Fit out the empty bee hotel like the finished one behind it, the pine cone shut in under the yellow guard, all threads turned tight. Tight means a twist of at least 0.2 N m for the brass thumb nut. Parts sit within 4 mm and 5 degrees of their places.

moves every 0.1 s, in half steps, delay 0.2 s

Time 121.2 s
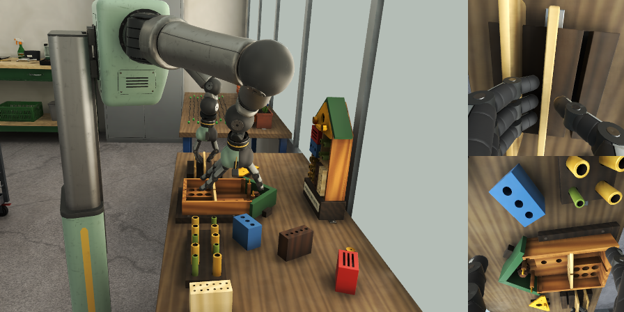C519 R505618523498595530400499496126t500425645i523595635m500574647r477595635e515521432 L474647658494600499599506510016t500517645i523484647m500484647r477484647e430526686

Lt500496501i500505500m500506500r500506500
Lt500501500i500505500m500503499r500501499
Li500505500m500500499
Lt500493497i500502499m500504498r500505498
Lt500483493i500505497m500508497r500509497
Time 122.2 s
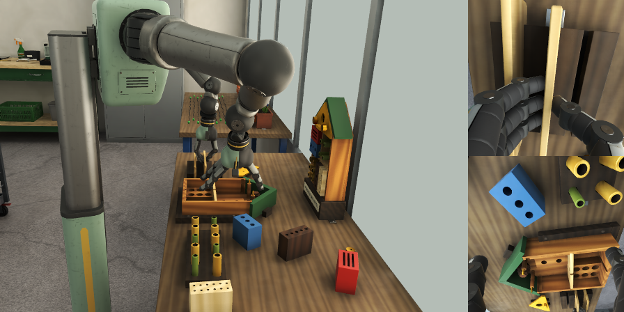C519 R505618524498595530400499496126t500425645i523595635m500574647r477595635e515521432 L474645658494600499599506510003t500512645i523491646m500491647r477492647e429525687

L518426464e518470498
L535448436e557476490
L546470415
L551484407
L553490403
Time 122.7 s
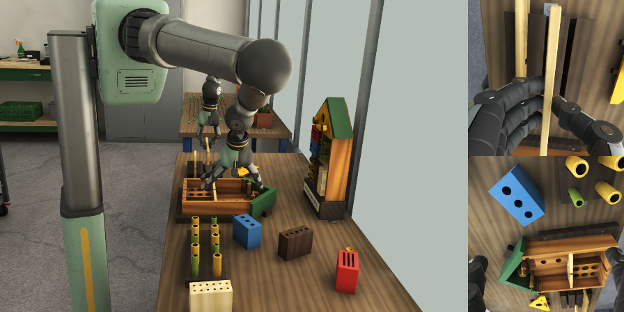C519 R505618524498595530400500496126t500425645i523595635m500574647r477595635e515521432 L478628651495600499599505510003t500512645i523491646m500492647r477492647e430517687

L549492405
L551492405
L551492407e591504446
L549492407e587502439
L551490405e582504435
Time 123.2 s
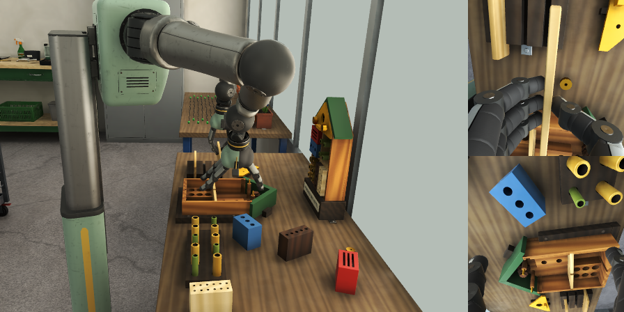C519 R505618523498595530400499496126t500425645i523595635m500574647r477595635e515521432 L492625625494600500599506510003t500512645i523491646m500492647r477492647e456519676

L551492407e576506430
L551490407t500478489r500515493e573506424
L550490409e565504423
L548492409e562494416
L546504413e556488414
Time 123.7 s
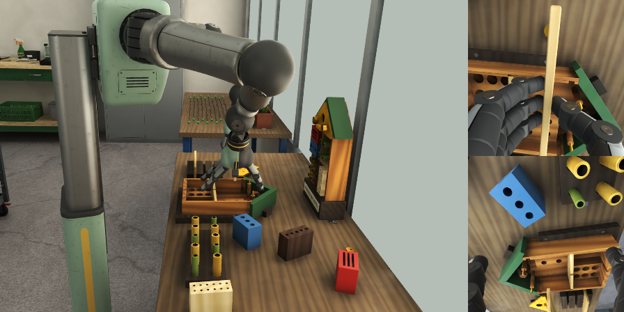C519 R505618523498595530400499496126t500425645i523595635m500574647r477595635e515521432 L505623599493600499599507510003t500512645i523491646m500492647r477492647e477520657

L541516426e543498422
L523530458
L505536489
L496526504
hold
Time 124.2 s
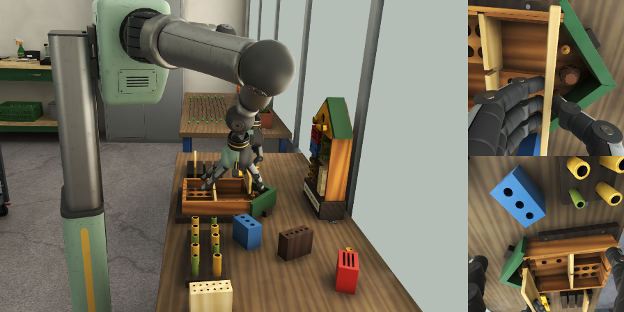C519 R505618523498595531400499496126t500425645i523595635m500574647r477595635e515520432 L516626578493600499599507510003t500512645i523491647m500492647r477492647e490521637

hold
hold
hold
hold
L498498504
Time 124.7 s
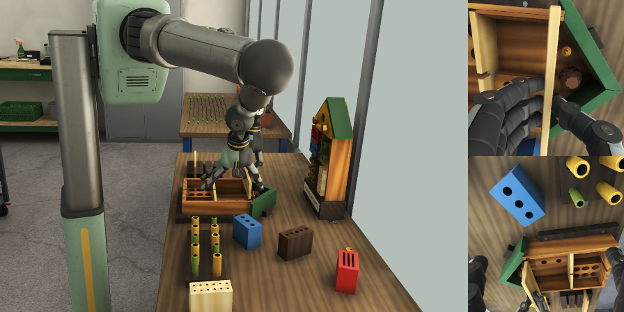C519 R505618523498595531400499496126t500425645i523595635m500574647r477595635e515521432 L516629578493600499599507510003t500512645i523491647m500492647r477492647e490523636

L495498506
hold
hold
hold
hold
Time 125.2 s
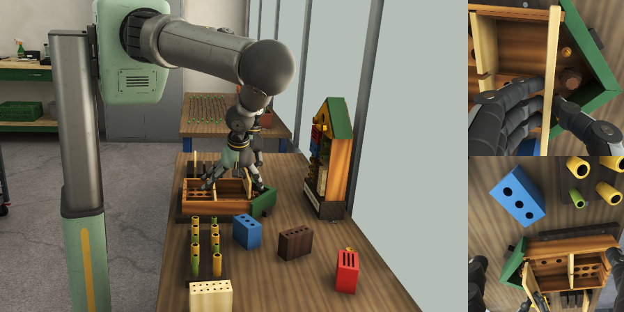C519 R505618523498595530400499496126t500425645i523595635m500574647r477595635e516521432 L516629579493600499599507510003t500512645i523491647m500492647r477492647e490523637

L496502498498502498500
L494506497496504498500t500479489m500515493r500516492
L494508499
L496508502
L498508500
L498508500
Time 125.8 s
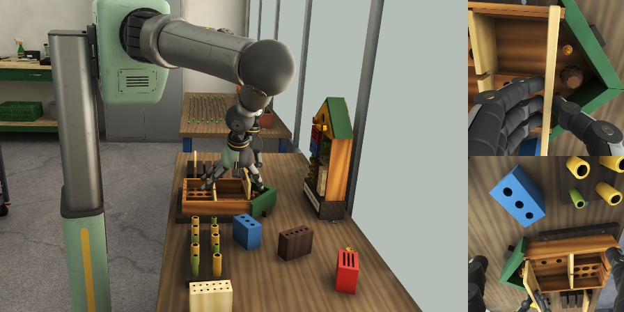C519 R505618523498595531400499496126t500425645i523595635m500574647r477595635e515521432 L515631578494600498599506509003t500513645i523491647m500492647r477492647e489524637

L496508500
L496510502
L498510500
L498510498
L496510496
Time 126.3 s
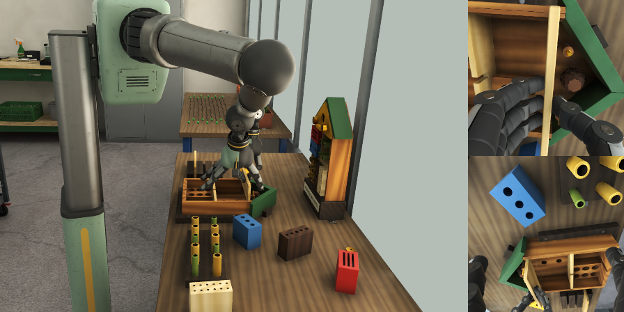C519 R505618523498595531400499496126t500425645i523595635m500574647r477595635e515521432 L515633579494600498599506509003t500513645i523491647m500492647r477493646e489525637

L496510496
L498496498
L498492496
L498496496
hold
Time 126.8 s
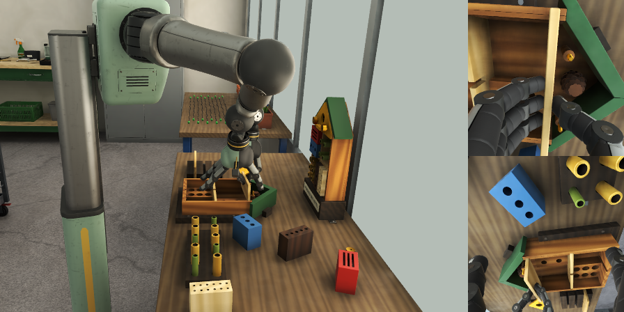C519 R505618523498595530400499496126t500425645i523595635m500574647r477595635e515521432 L515635579494600497599506508003t500513645i523491646m500492647r477493646e489526637

hold
hold
L499488494
L499478494
L498474496
L496476500
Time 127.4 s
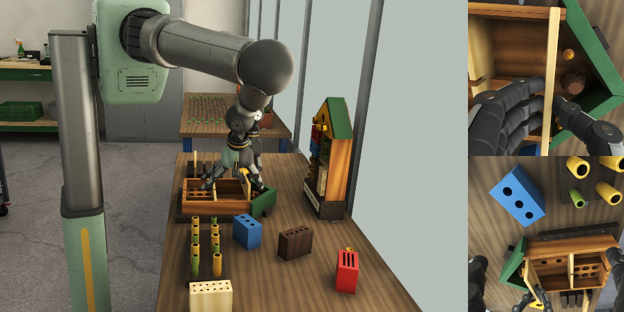C519 R505618523498595530400499496126t500425645i523595635m500574647r477595635e515521432 L515634579494600498599506508003t500513645i523492646m500492647r477493646e489526637

L496486502
hold
hold
L498498502
hold
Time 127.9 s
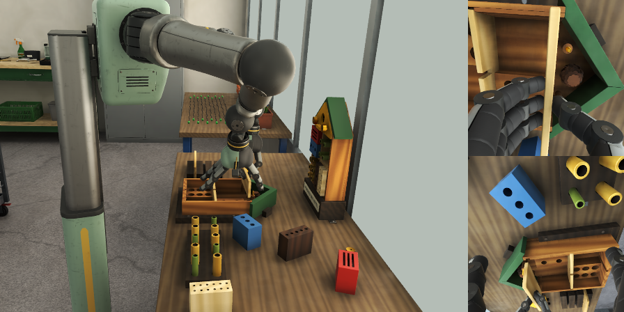C519 R505618523498595531400499496126t500425645i523595635m500574647r477595635e515521432 L515630578494600498599506508003t500513645i523492646m500492647r477493646e489523638

L498500502506500499500
L496502502512502499500
L496504500510502499500
L498506500506500501500
L498508502504500500500
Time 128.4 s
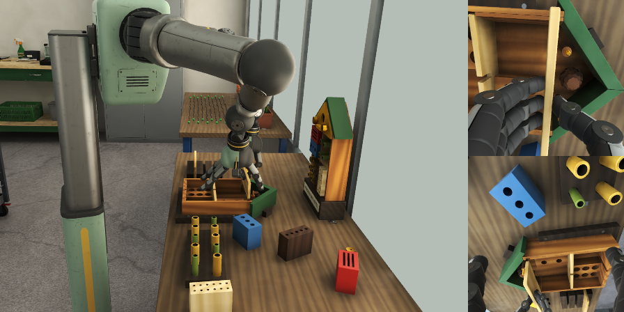C519 R505618523498595531400499496126t500425645i523595635m500574647r477595635e515521432 L515630578494600503600505508003t500513645i523492646m500492647r477493646e490523635

L498510502
L496510502
L496510502
L498508500
L498508500
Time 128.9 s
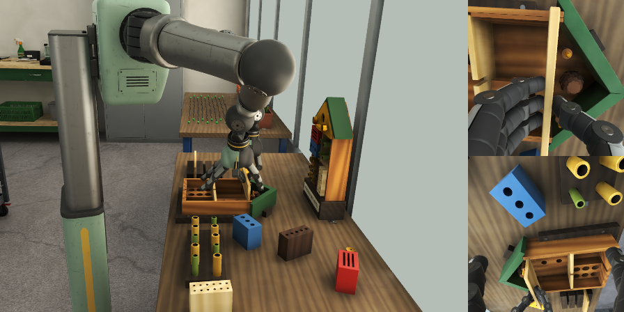C519 R505618523498595530400499496126t500425645i523595635m500574647r477595635e516521432 L515633578494600505600505508003t500513645i523492646m500492647r477493646e491525632

L498508502t500479490i500510496
L498510502
L496510502
L496510500
L498508500
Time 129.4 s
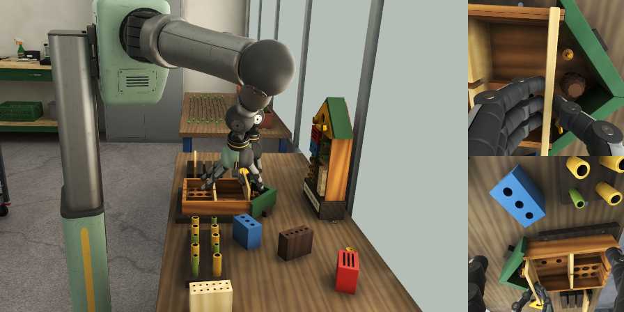C519 R505618523498595531400499496126t500425645i523595635m500574647r477595635e515521432 L515636578494600505600505508003t500513645i523491646m500492647r477493646e491527631

L498508500
L498508502
L498510502
L498510502
L498508502
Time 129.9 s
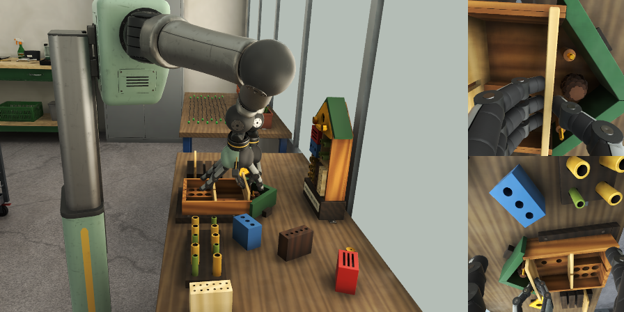C519 R505618523498595531400499496126t500425645i523595635m500574647r477595635e516521432 L515639578494600505600505508003t500513645i523491646m500492647r477493646e491528631

L496508502
L496508502
L498510502
L498510500
L498508500
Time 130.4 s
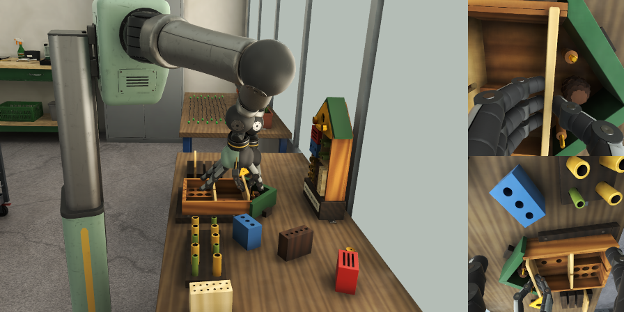C519 R505618523498595531400499496126t500425645i523595635m500574647r477595635e516521432 L515642578494600505600505508003t500513645i523491646m500492647r477493646e491530630

L498508502
L498508502
L496508500
L496508500
L498508502
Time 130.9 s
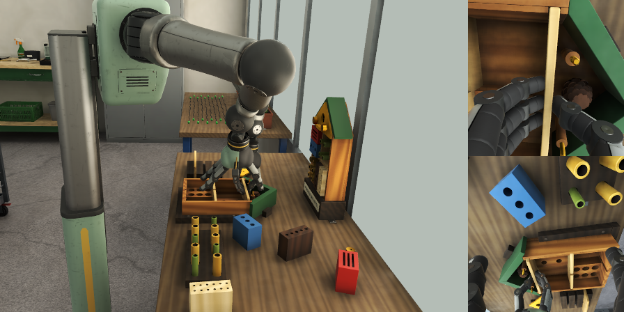C519 R505618523498595531400499496126t500425645i523595635m500574647r477595635e516521432 L515645578494600505600505508003t500513645i523491646m500492647r477493646e491532629

L498506502
hold
hold
Lt500484493i500507497m500512494r500512494
L498500500500498500500t500494498i500503499m500504498r500504498
Lt500501500i500499500m500499500r500499500
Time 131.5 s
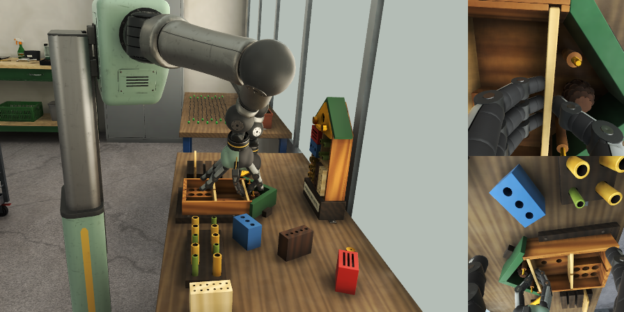C519 R505618523498595531400499496126t500425645i523595635m500574647r477595635e516521432 L515646578494600505600505508003t500513645i523491646m500492647r477493646e491533629

hold
L496500502t500501500i500499500m500499500
Li500499500r500499500
Lt500503500i500497500m500497500r500497500
L498494502t500505500i500494500m500493500r500492500
L498476502t500505499
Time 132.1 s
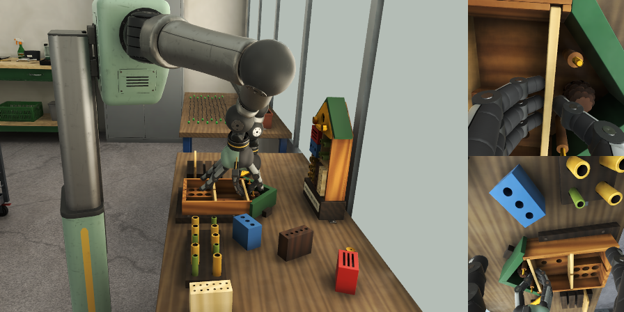C519 R505618523498595531400499496126t500425645i523595635m500574647r477595635e516521432 L515646578494600505599505509008t500515646i523490647m500490647r477491647e491534629

L495458506t500502499r500495500
L483450524498502500500t500499500
L468452549
L452472573498500500500t500499500e467472577
L442490588e456480584
